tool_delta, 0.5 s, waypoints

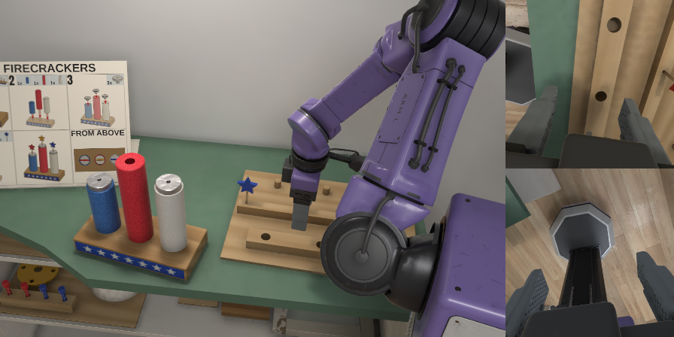R 573 531 555, 0 100 0, 93 0 -36, 94. L 119 745 774, -1 100 0, 23 0 97, 66. Base. Camera 894, 2 64 77, 100 -3 0

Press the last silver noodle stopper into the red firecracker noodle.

R500500500 L333536574500499494500 B500500500
